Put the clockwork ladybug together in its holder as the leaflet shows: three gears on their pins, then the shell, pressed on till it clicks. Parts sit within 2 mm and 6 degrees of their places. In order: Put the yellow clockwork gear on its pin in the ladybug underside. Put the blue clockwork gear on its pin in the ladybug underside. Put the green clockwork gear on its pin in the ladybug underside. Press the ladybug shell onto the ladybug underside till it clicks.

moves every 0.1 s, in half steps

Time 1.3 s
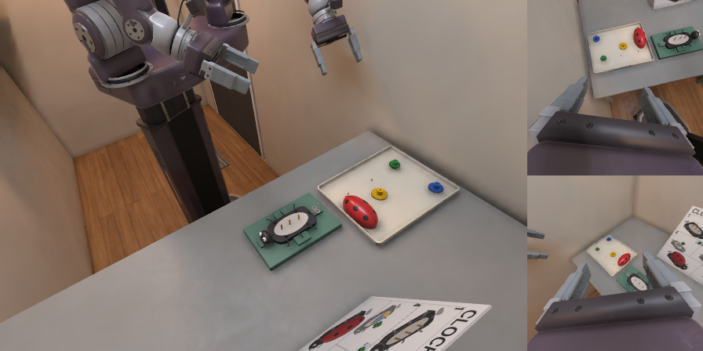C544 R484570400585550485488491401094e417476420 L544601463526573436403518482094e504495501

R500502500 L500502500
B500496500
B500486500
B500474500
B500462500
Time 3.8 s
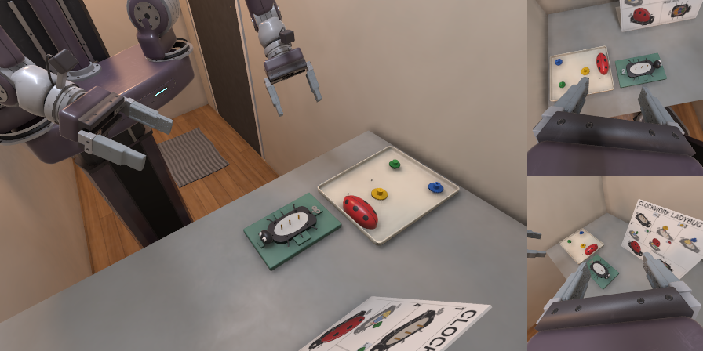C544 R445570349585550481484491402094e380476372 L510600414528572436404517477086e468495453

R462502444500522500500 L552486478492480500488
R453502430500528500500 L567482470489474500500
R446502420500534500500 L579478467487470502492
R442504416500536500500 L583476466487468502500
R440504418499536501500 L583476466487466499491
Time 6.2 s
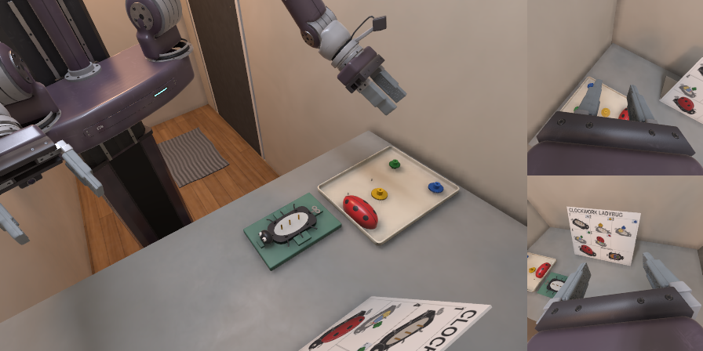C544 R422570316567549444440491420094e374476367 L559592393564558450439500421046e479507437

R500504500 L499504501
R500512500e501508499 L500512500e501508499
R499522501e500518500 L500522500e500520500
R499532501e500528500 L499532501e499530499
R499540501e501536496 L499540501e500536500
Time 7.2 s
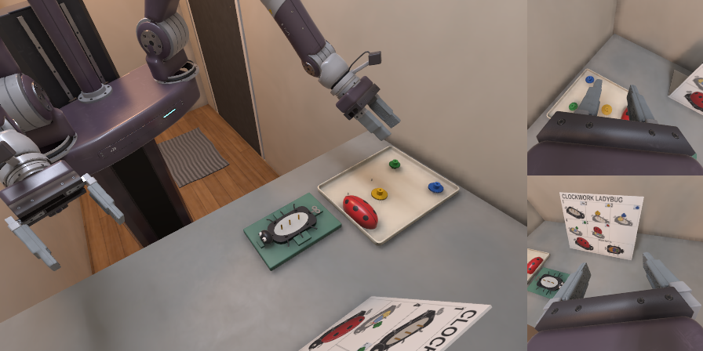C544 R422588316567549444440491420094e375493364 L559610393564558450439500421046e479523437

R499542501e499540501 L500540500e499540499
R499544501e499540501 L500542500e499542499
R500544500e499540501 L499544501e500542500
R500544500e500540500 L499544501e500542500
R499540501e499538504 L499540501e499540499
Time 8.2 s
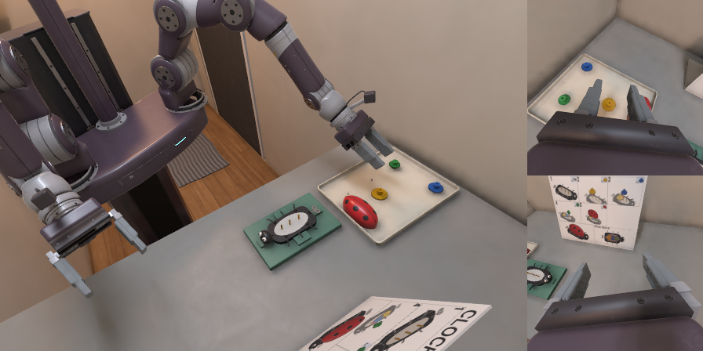C544 R422611316567549444440491420094e375516364 L559632393564558450439500421046e479546437

R499540501e499538501 L500540500e499538499
R499540501e499538501 L499540501e500538500
R499542501e500538500 L499540501e500538500
R499538501e499536504 L499538501e499536499
R500528500e493530513 L499528499e497530500
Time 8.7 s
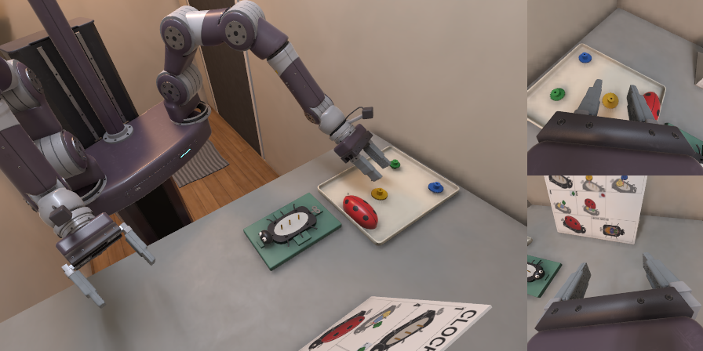C544 R422621316567549444440491420094e375526365 L559643393564558450439500421046e479557437

R500518500e493518513 L499516499e496518501
L499508501
hold
hold
hold
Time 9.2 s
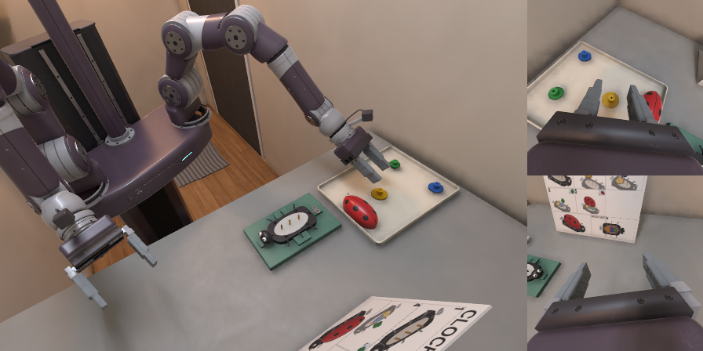C544 R422623316567549444440491420094e374529366 L559644393564558450439500421046e479559437

hold
L500510500500498500497
L501520499
L504534496499500499491
L507544496499500499487
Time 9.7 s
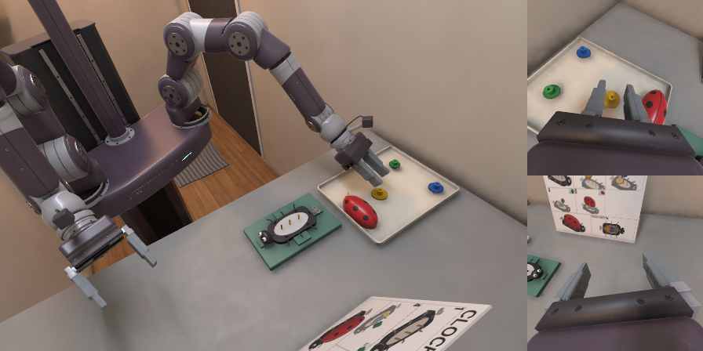C544 R422623316567549444440491420094e374529366 L560650393565557450439500421030e480563436

L507548496
L506546494
L504534496
L501522499
L501512499
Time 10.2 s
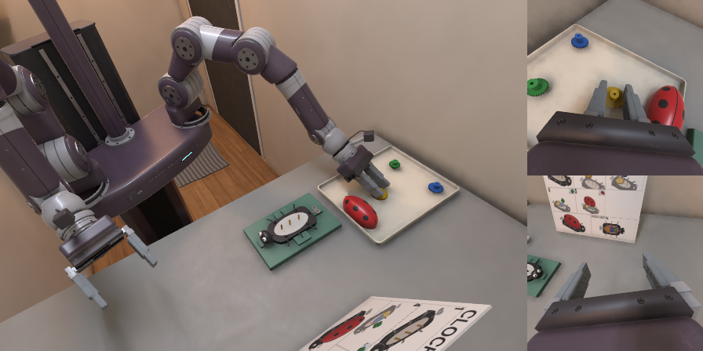C544 R422623316567549444440491420094e374529366 L562659391565557450439500421030e484571435

L500506500
hold
hold
L500502500501500499470
hold
L499502501500500500500
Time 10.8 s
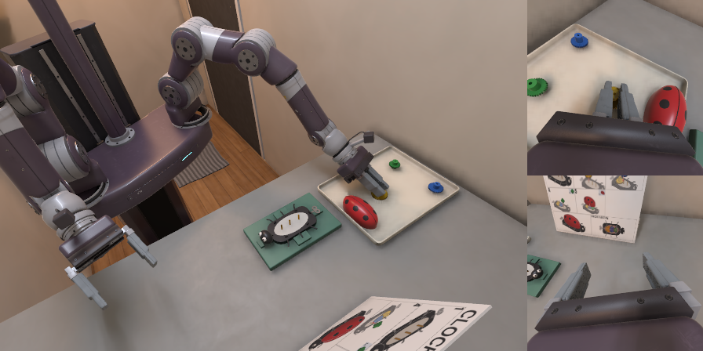C544 R422623316567549444440491420094e374529366 L562659391565557450439500421015e484572434

hold
hold
hold
L500492500
L499478499
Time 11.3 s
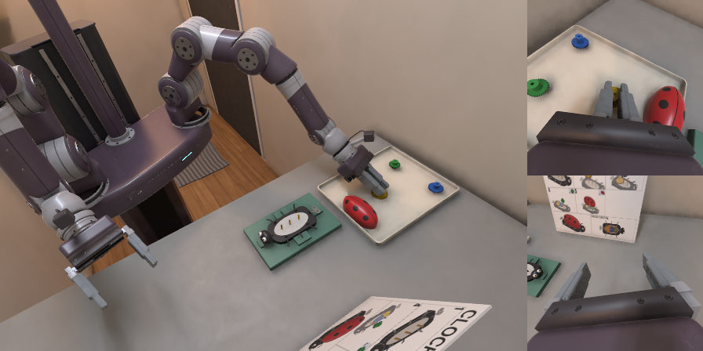C544 R422623316567549444440491420094e374529366 L562657391565557450439500421015e484571435

L496458499
L490442499500502500500
L469436489500508500500
L443442478500516500500
L420464470501520501500
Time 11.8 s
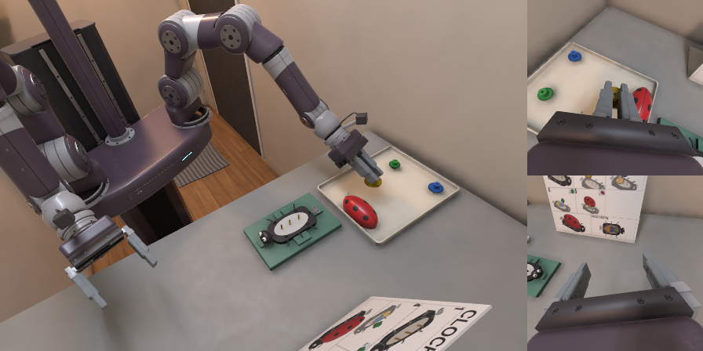C544 R422623316567549444440491421094e374529366 L553642388562557446433501425015e476558436

L406486465500524503500
L402496464499526501500
L400498462499526501500
L399500464500526503500
L399498464501528501500
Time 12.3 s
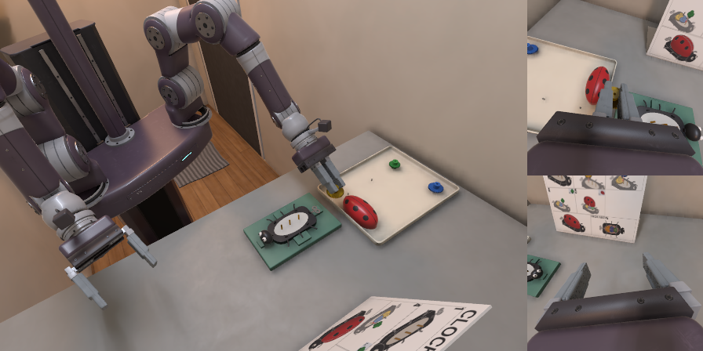C544 R422623316567549444440491421094e374529366 L526640379547558433418501442015e465550435

L399498464500528500500
L402502466499526501500
L416514472499522501500
L437526479500516503500
L464530488500510503500
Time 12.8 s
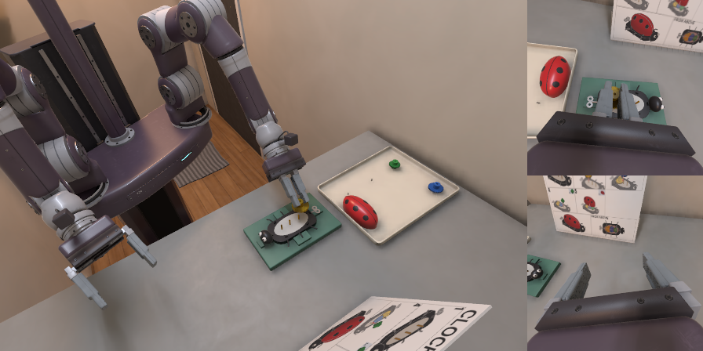C544 R422623316567549444440491420094e374529366 L504643371534558426409500459015e458548433

L487526496
L496516499
hold
L499502501
hold
hold
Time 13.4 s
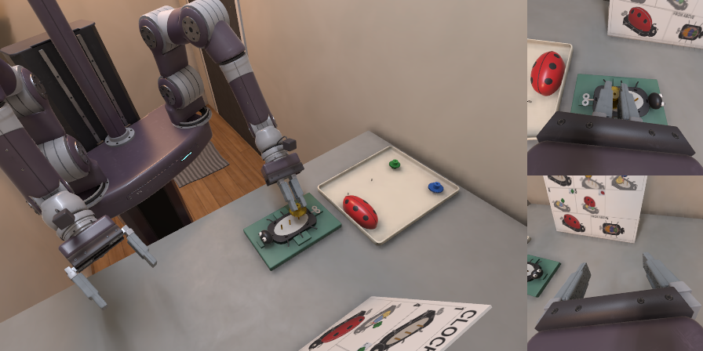C544 R422623316567549444440491420094e374529366 L503645371533558425409500460015e459551432

L500510497500500497500
L500516494499500496500
L500518494
L500518497
L500518500
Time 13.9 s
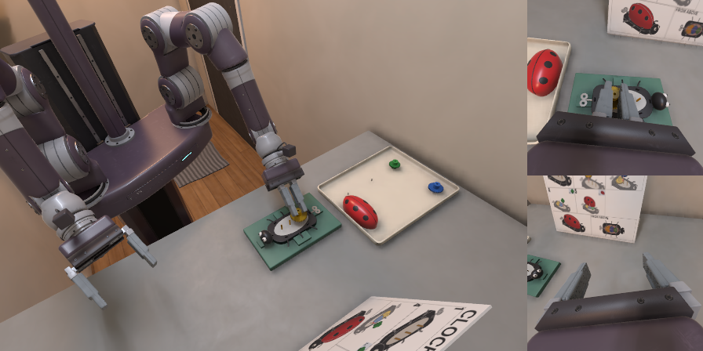C544 R422623316567549444440491420094e374529366 L503649370534557425408501460015e460554430

L499520501
L499522501
L499520501
L500512500
hold
hold
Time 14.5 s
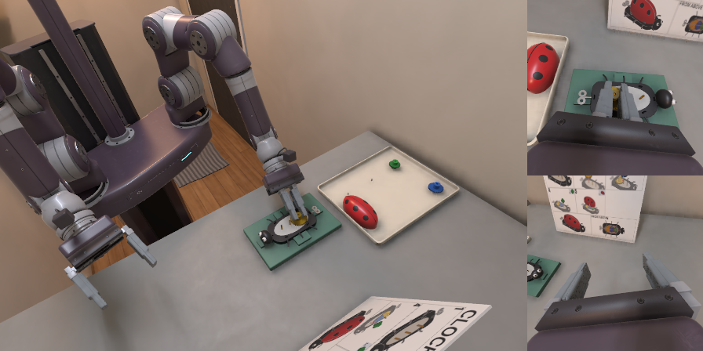C544 R422623316567549444440491420094e374529366 L503653370534557425408501460015e462557429

hold
hold
L500506503500500500510
L500506503500500500509
hold
hold
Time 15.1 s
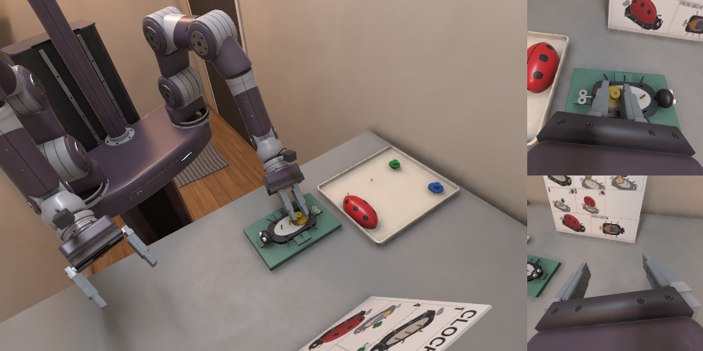C544 R422623316567549444440491420094e374529366 L504653370534557425408501460024e462557429

L497498500
L499488501
L499468507
L496450518
L517450528500492500500
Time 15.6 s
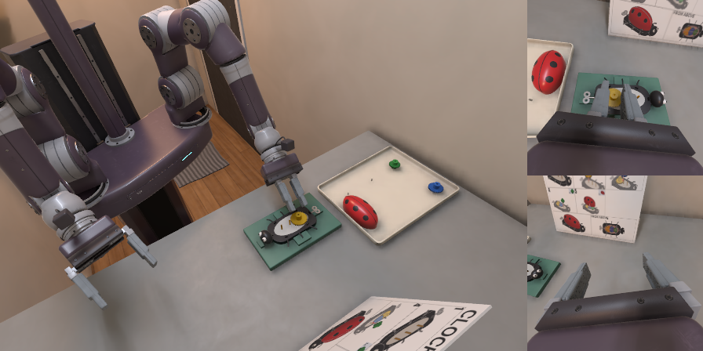C544 R422623316567549444440491420094e374529366 L503645373534557425409501459024e459552432

L557464530500482500500
L588480527500474500500
L602494521499470499500
L606502519499470499500
L606504519499470499500
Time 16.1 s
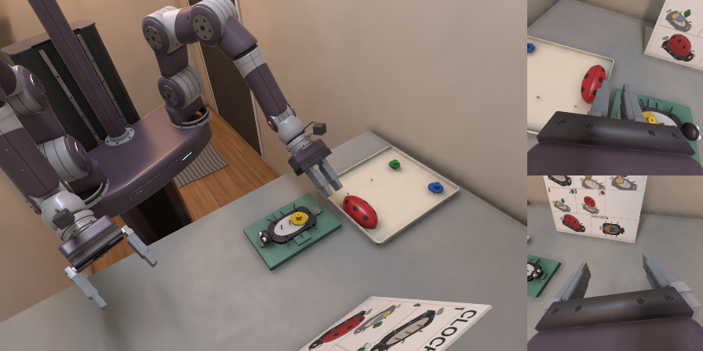C544 R422623316567549444440491420094e374529366 L529641379552556435422500438024e464551435

L605504521500468497500
L605502521500468497500
L605502521499468499500
L605502521499468499500
L595502519500472497500
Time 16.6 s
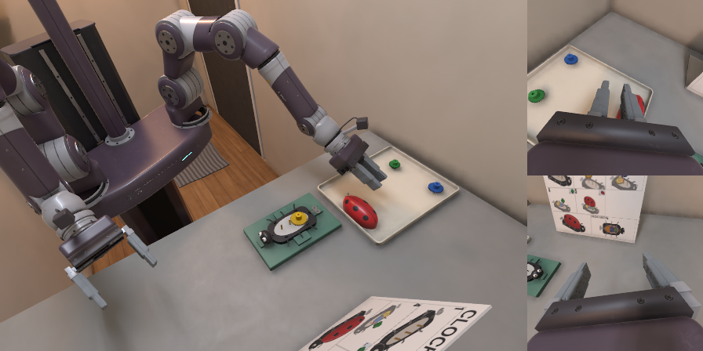C544 R422623316567549444440491420094e374529366 L558642384568555452442500418024e474560432

L577502516500476497500e521538493
Re499498501 L564502514499480499500
L558502512499480499503
L550502509500482497500
L533500509500484497500
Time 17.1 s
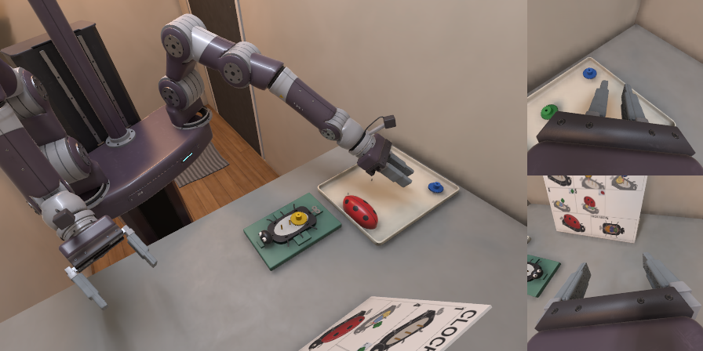C544 R422623316567550444440491420094e374529366 L574643386576554464457500410027e475578432

L530498512499482499500e490570502
Re500500503 L534500513499482499500e510538493
Re501500499 L543500513501478499507e521532487
L551502513501472499500
L555502515500466497507e538528472
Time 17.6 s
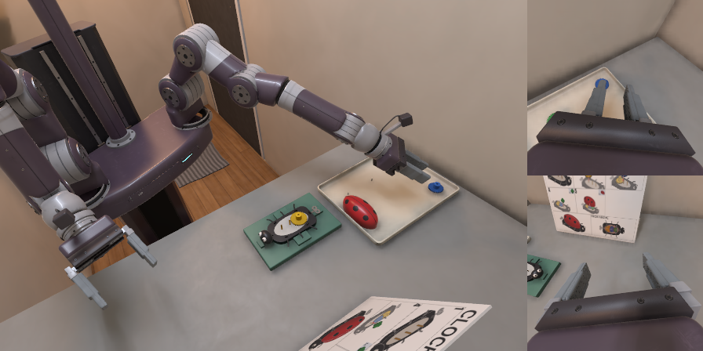C544 R422623316567550444440491420094e374529366 L586643390582554481478500402041e477591430

L553502515500464497500e540522467
Re500500500 L546506513500466497505e538532470
Re501500499 L538516512500472497500e535540472
Re503498497 L527522509500480497500e526536478
L511526505501488499500e514524488
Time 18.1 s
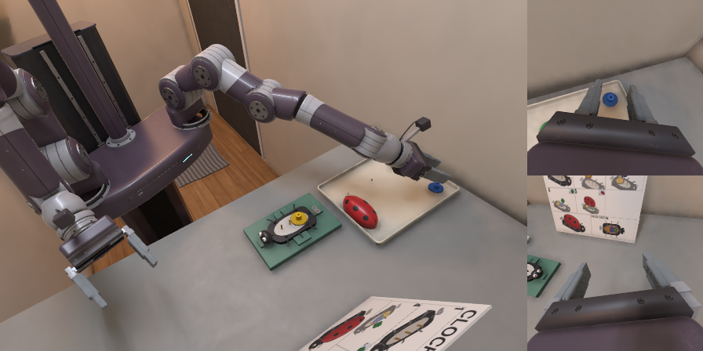C544 R422623316567549444440491420094e375529365 L597646393585553503504500400046e487599422

L501520501
L499510499
hold
hold
hold
hold
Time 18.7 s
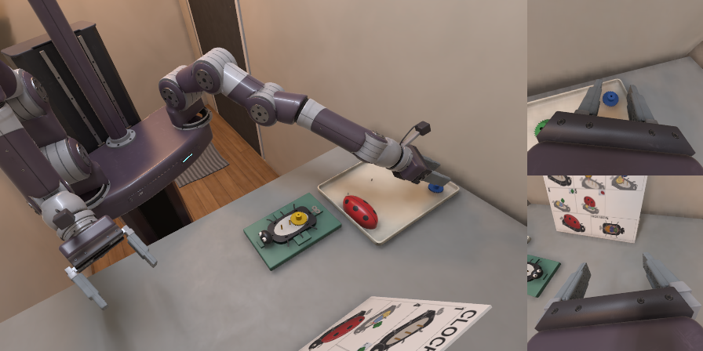C544 R422623316567549444440491420094e375529365 L597648393585553504504500400046e488601421

L501510501500500500494
L506520503500500500484
L509530503e511512500
L509536503e513512498
L507532501e510514498
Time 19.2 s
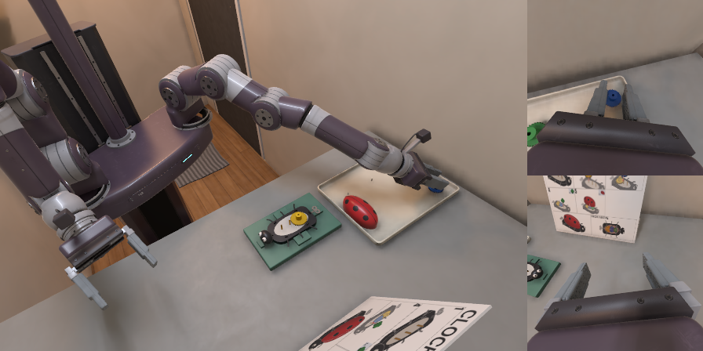C544 R422623316567549444440491420094e375529366 L599655393585553504504500400030e490604421

L504524501
L501514501
L501506501
hold
hold
L499502501499500499470
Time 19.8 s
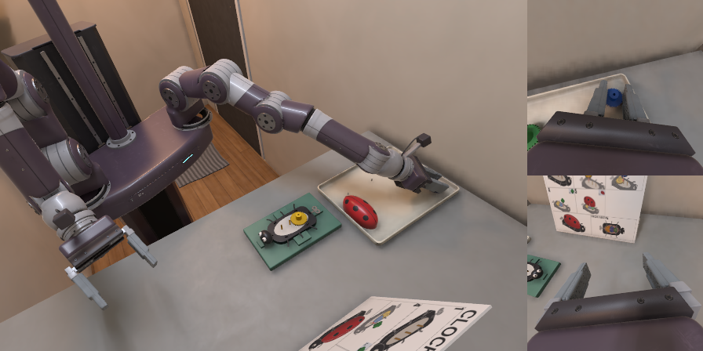C544 R422623316567549444440491420094e374529366 L600658393585553504504500400030e492607421

hold
hold
hold
hold
hold
L499490499e504476499
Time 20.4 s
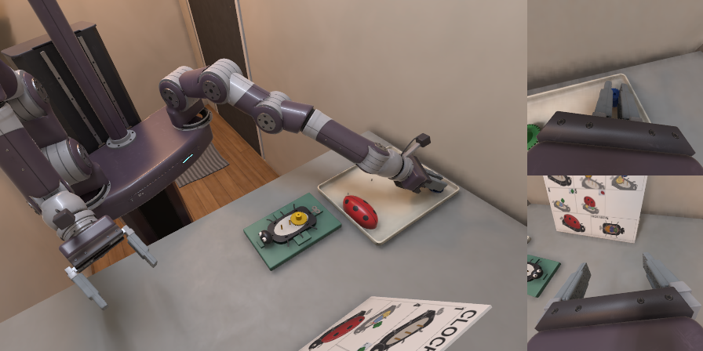C544 R422623316567549444440491420094e374529366 L600658394585553504504500400015e491607421

L499476499
L494456500
L489442500
L467436494500502503500
L439442486
